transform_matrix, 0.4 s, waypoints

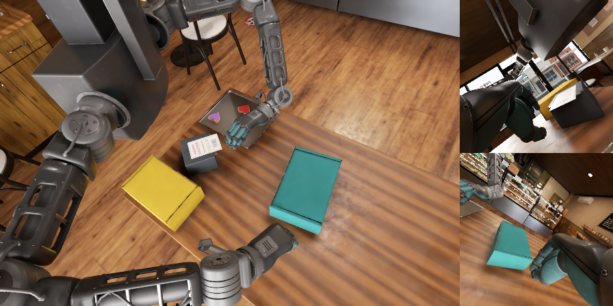R 487 -363 167, 19 19 -96, 64 72 27, 0, tips 14 42 123, 21 51 125, 4 50 125, -12 51 122. L 308 -17 91, -42 -53 -74, 47 57 -67, 37, tips 15 -21 124, 21 -72 125, 4 -73 125, -12 -73 121. Base. Camera 497 -547 839, -22 53 -82, 97 18 -14
right matrix: -0.743 0.643 0.185 0.487 0.669 0.718 0.193 -0.363 -0.009 0.268 -0.964 0.167; gripper: 0.000; thumb: 0.014 0.042 0.123; index: 0.021 0.051 0.125; middle: 0.004 0.050 0.125; ring: -0.012 0.051 0.122
left matrix: -0.777 0.467 -0.421 0.308 0.629 0.571 -0.527 -0.017 -0.005 -0.675 -0.738 0.091; gripper: 0.037; thumb: 0.015 -0.021 0.124; index: 0.021 -0.072 0.125; middle: 0.004 -0.073 0.125; ring: -0.012 -0.073 0.121
base: 0.000 0.000 0.000

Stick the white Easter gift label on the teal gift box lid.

right matrix: -0.743 0.643 0.185 0.487 0.669 0.718 0.193 -0.363 -0.009 0.268 -0.963 0.167; thumb: 0.014 0.044 0.122; index: 0.022 0.049 0.125; middle: 0.005 0.049 0.124
left matrix: -0.566 0.540 -0.623 0.279 0.824 0.366 -0.432 -0.003 -0.006 -0.758 -0.652 0.084; gripper: 0.036
